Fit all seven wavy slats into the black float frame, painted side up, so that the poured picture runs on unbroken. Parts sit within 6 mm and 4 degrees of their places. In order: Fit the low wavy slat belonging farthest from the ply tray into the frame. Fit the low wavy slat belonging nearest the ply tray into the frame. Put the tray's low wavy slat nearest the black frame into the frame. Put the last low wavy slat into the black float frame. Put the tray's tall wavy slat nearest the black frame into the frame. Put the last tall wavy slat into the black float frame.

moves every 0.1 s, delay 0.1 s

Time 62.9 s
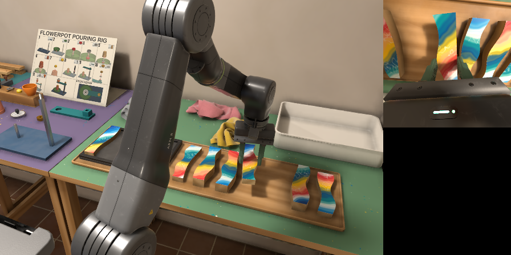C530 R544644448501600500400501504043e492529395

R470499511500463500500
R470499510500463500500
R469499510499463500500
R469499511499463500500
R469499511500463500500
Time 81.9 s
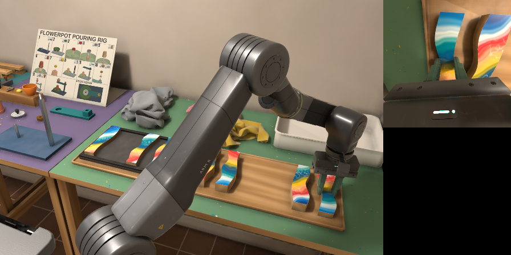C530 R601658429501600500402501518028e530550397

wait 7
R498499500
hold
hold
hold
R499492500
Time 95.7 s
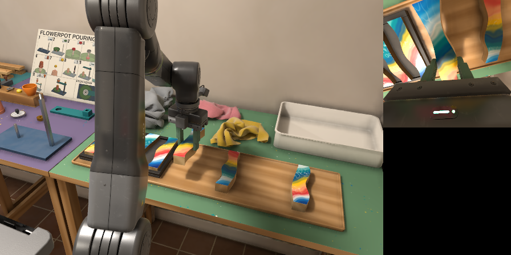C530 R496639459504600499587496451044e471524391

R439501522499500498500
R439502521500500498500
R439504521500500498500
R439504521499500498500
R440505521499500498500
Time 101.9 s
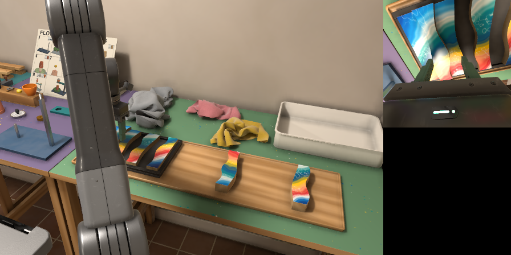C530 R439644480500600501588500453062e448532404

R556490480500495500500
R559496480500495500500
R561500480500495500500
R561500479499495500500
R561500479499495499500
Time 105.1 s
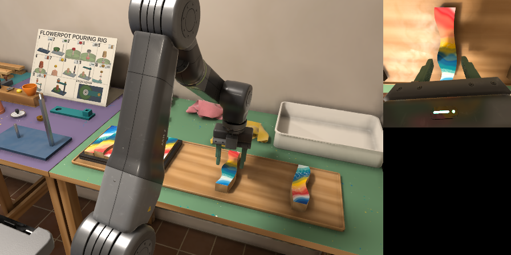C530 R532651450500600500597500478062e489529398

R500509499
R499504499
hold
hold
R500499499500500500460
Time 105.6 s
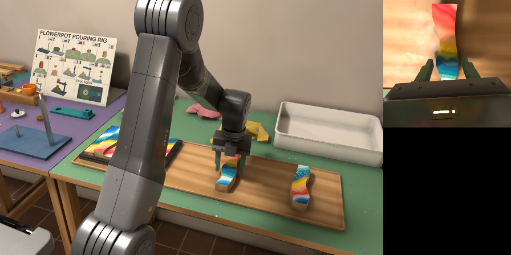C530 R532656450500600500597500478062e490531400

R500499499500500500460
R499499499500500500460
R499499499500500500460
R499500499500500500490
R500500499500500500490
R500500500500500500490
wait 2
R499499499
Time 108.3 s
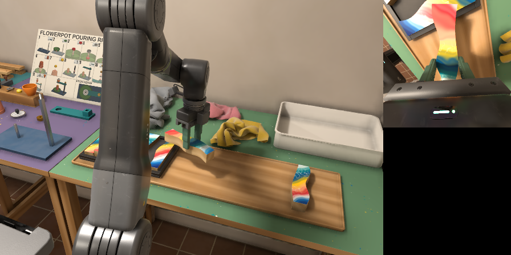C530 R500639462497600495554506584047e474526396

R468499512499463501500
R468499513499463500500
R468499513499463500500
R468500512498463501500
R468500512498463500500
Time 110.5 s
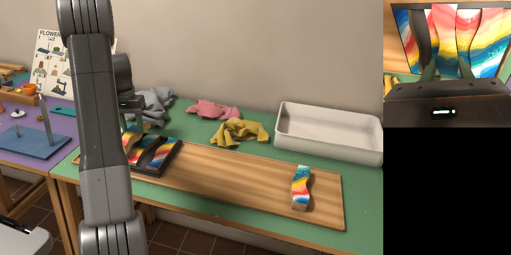C530 R453643483513599496403514522047e450534408

hold
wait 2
R500502499
R500504499
R501505499
R501505498
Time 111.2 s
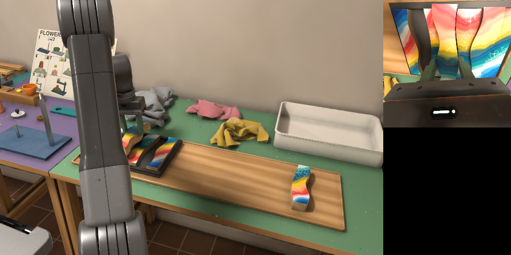C530 R453644483513599496403514522047e450534409

R501505498
R500504499
R500504499
R500504499
R500503499
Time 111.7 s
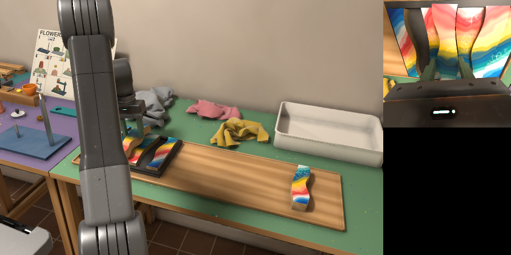C530 R453648483513599496403514522047e450535410

R498501500
R496500500
R498500499501500504500
R501500498503500507500
R502500498503500509500
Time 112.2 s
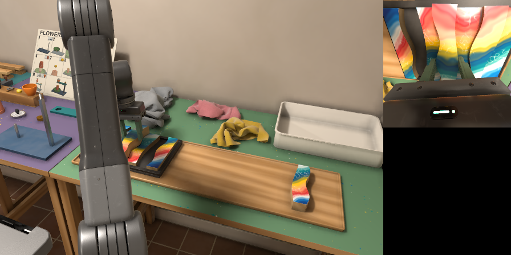C530 R452649483510599497403510522047e449536411

R501501498502500508500
R501502498500500505500
R501502497498500503500
R501503498497500502500
R501503499497500501500
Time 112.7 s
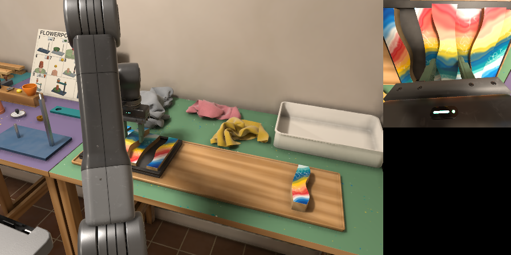C530 R452650482499600497402500522047e453535410

R501502501
R502500502
R501500501502500499500
R501502499504500499500
R501503499504500499500
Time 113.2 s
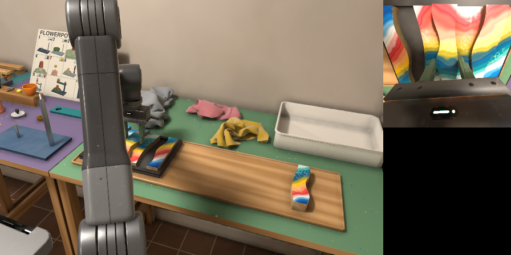C530 R452652483500600496403500522047e453536412

R501502498503500499500
R500501499
hold
hold
R500500499500500500514
R500500499500500500511
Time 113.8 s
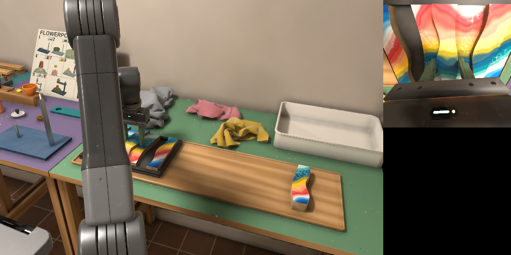C530 R453653483501600500403501522047e452535411

hold
hold
hold
hold
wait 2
R501492498
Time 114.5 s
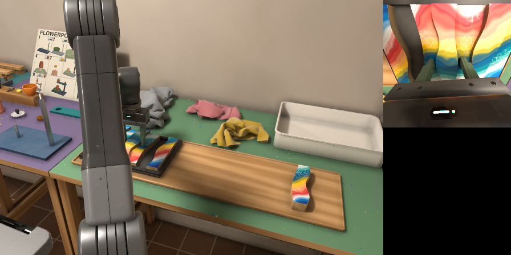C530 R452653483501600500403501522058e452535411

R504484498500502500493
R512476495501508500500
R522472491500516500500
R534473487500525500500
R543481484500531500500
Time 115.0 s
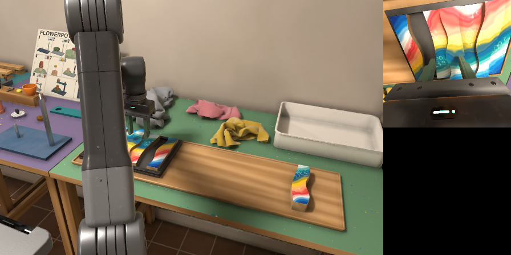C530 R462641480500600500410500544051e458530404

R549490482500535500500
R551496481500538500500
R552499480500539500500
R552500481499539499500
R553500481499538499500
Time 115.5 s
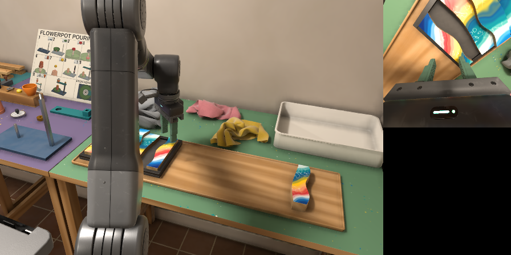C530 R489639470500600500461500592051e469527398

R552499481500538499500
R552499481500539500500
R552500481500539500500
R552500481500538499500
R552499481500538499500
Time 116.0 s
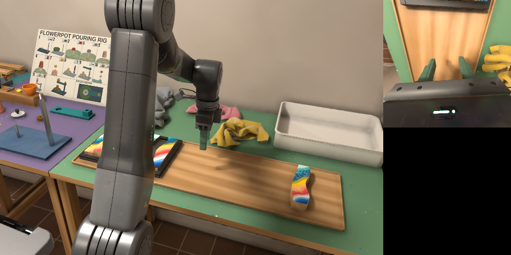C530 R515639462499600500526501597051e478526396

R552499481500538499500
R552499481500538499500
R552500481500539500500
R552500481500539500500
R552501481499538499500
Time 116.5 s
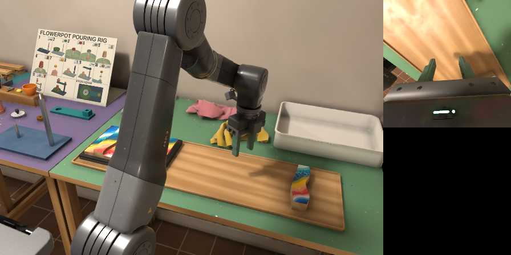C530 R547639451499600500588501548051e494529395

R551501481499538499500
R551502482500539499500
R550502482500538499500
R546502483500535500500
R541501485500531500500
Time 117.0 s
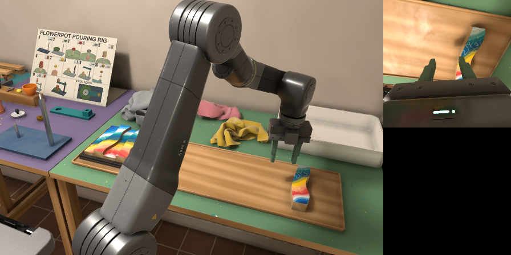C530 R572640442499600500599501485051e506534396

R530500488500523499500
R518500492500514499500
R508499497500507499500
hold
hold
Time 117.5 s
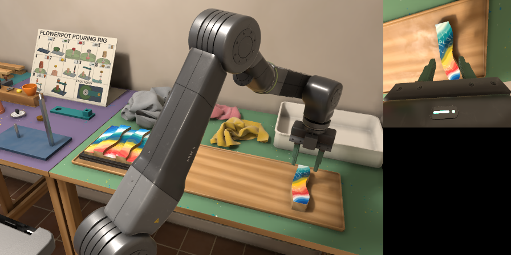C530 R585641438500600500589500455051e515538396

hold
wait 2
R498499500
R497499500
hold
hold
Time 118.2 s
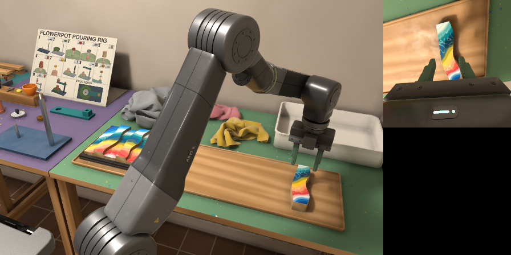C530 R584641439500600500589500455051e514538396

hold
R498506500
R498513500
R499518499
R499520499
R499521499
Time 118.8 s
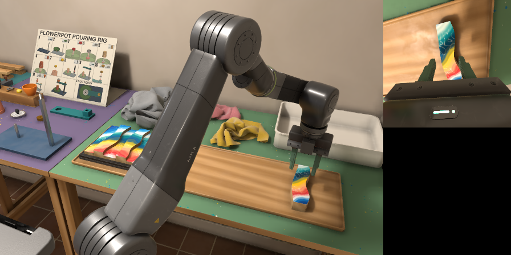C530 R584647439500600500589500455051e516541398

R499520500
R499514500
R499509500
R498504499
hold
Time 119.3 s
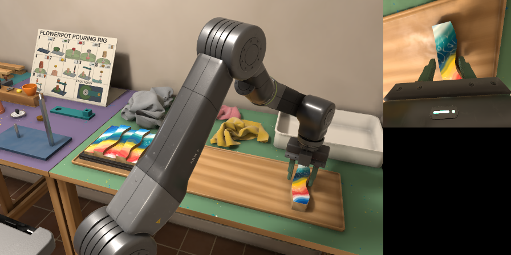C530 R584655439500600500589500455051e519543400

hold
R499499500500500500460
R499499500500500500460
R499499499500500500460
hold
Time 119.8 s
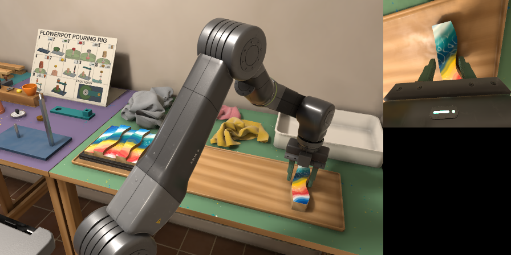C530 R584656439500600500589500455051e519543400

hold
R499499500500500500490
R499499500500500500490
R499499500500500500490
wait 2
R499491499
R498482500
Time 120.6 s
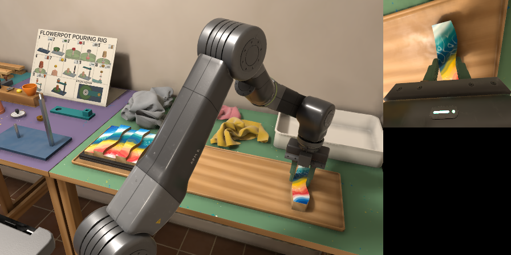C530 R584656439500600500589500455037e519543400

R493471502
R485465504500500499500
R472468508
R460477513499500499500
R450488517499500498500
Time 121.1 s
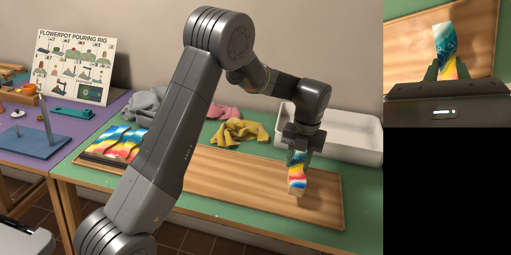C530 R575641441501600500589499455037e507535396

R445495519
R443498520500499498500
R442499520
R442499520499500499500
R442499519499500499500
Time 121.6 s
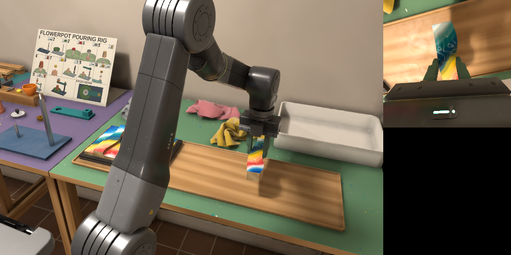C530 R548639451504600499590496456037e493529395

R442499519499500498500
R442499519
R442500520500500499500
R443501520500500499500
R443502520500500498500
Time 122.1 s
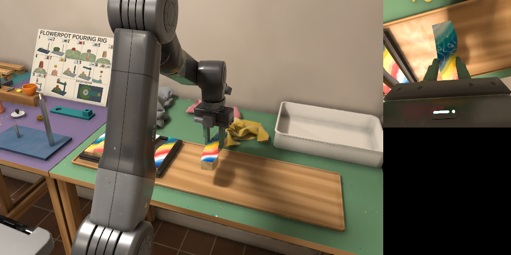C530 R514639463508600497589492456037e475527397

R443503520499500498500
R443504519
R444504519500500499500
R448504518500500499500
R454504516500500499500
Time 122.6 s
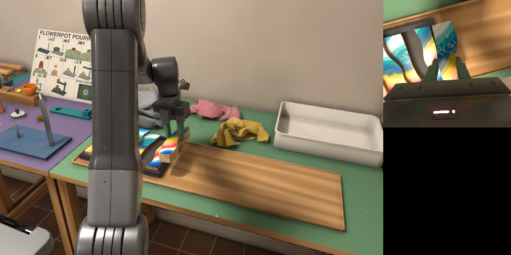C530 R486641472512599496589488456037e465528401

R467503511
R479501507500500500500
R490499503
hold
hold
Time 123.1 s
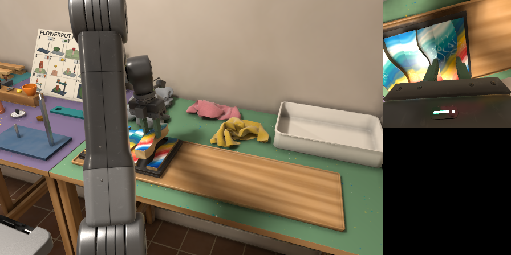C530 R469643478513599496589486456037e457531406

hold
hold
R501499498
R502499498
R502499498
hold
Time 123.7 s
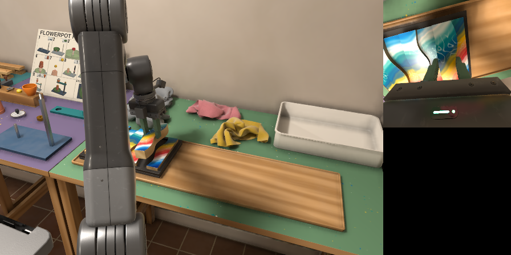C530 R470643478513599496589487456037e458531405

hold
hold
R501501499
R501504498
R501505498
R500504498
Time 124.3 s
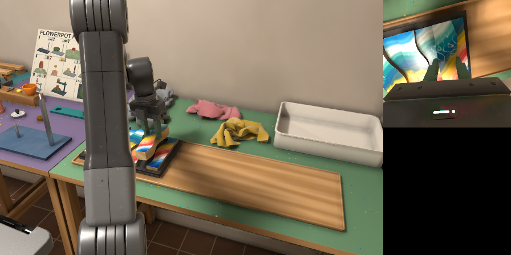C530 R470644478513599496589487456037e458531406

R500504498
R500504499
R501504499
R501505499
R500505499
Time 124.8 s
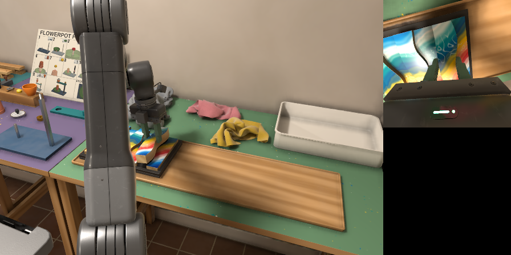C530 R470647478513599496589487456037e458532407

R499503499
R497501499
R498500500501500502500
R500499499502500506500
R502500499503500508500
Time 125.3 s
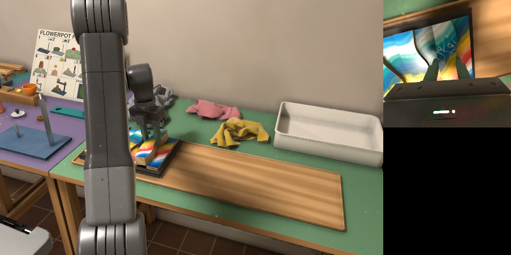C530 R469649478511599497589489456037e457533408

R502501499503500509500
R501501499503500506500
R501500499504500502500
R501501499504500499500
R501503499503500499500
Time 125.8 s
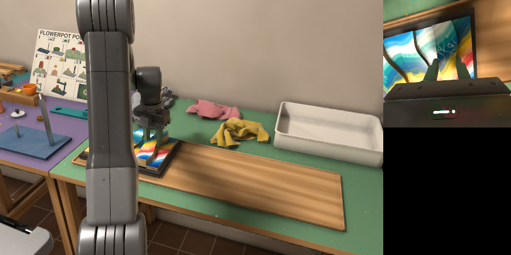C530 R470650478501600504589501455037e460531406

R500503498502500499500
R500501496
R500500496499500500500
R500502497497500501500
R500504499497500501500
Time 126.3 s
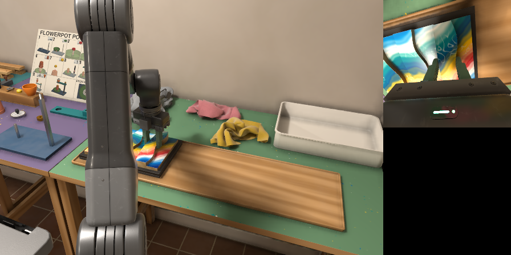C530 R470651478501600504590501455037e460531406

R501504499497500501500
R501502499498500501500
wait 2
R500500499500500500515
R500500499500500500511
hold
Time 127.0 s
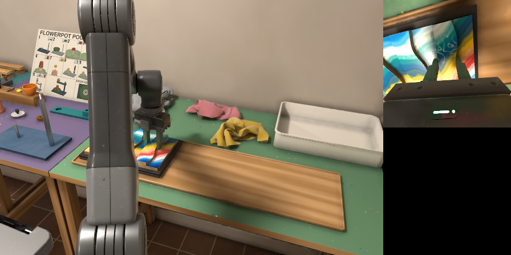C530 R470653478500600500590500456037e460533409

hold
hold
hold
hold
hold
R501492499
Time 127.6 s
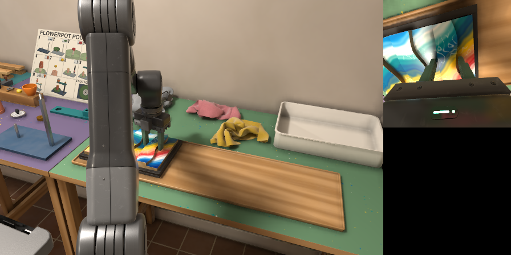C530 R470653478500600500590500455048e460533409

R500483499501500500540
R498470499501500500540
R494459500500500500540
R489452501499500500540
R485449502499500500540
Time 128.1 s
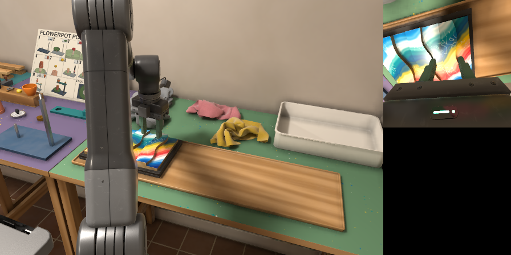C530 R467636478500600500590500455071e460528400

R483453502500500500539
R484460501
R487474500
R491485500
hold
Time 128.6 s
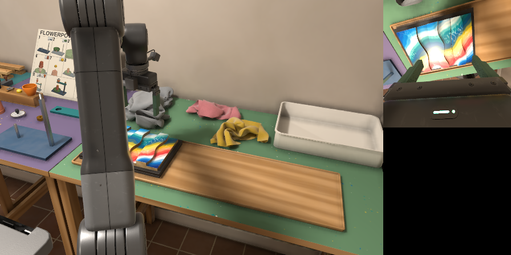C530 R460618479500600500590500455110e459525393

R499498500
hold
hold
hold
hold
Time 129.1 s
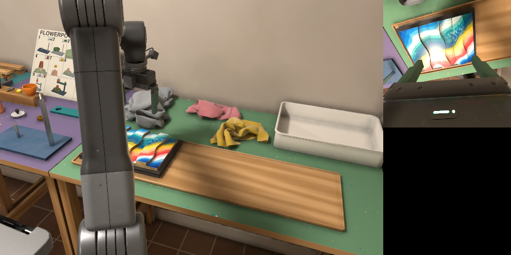C530 R459618479500600500590500455110e459525393

hold
hold
hold
hold
hold
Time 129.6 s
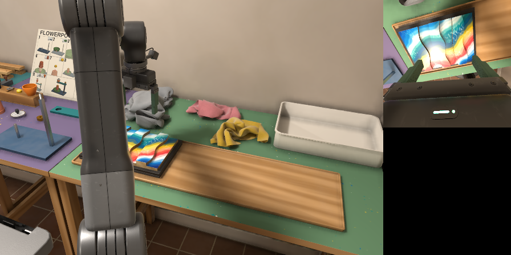C530 R459618479500600500590500455110e459525393

done
